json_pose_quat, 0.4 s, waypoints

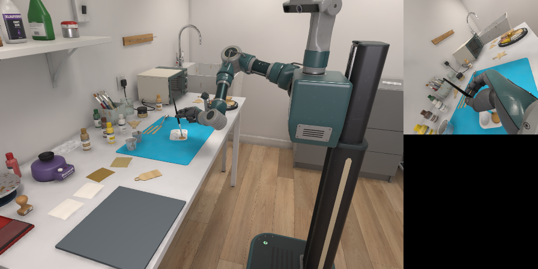R 587 -126 125, 96 8 -25, 8 -100 0, 4, tips 14 37 124, 23 56 125, 6 56 125, -10 43 56, -22 42 51. Base. Camera 146 957 554, 26 -87 -41, -96 -29 1
{"arm": {"position": [0.587, -0.126, 0.125], "rotation": [0.023, -0.791, -0.033, -0.610], "gripper": 0.004, "thumb": [0.014, 0.037, 0.124], "index": [0.023, 0.056, 0.125], "middle": [0.006, 0.056, 0.125], "ring": [-0.010, 0.043, 0.056], "little": [-0.022, 0.042, 0.051]}, "base": [0.000, 0.000, 0.000]}

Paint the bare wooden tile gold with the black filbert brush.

{"arm": {"position": [0.573, -0.189, 0.169], "rotation": [-0.001, -0.802, 0.020, -0.597], "gripper": 0.000, "thumb": [0.015, 0.053, 0.119], "index": [0.022, 0.048, 0.122], "middle": [0.005, 0.048, 0.121]}}
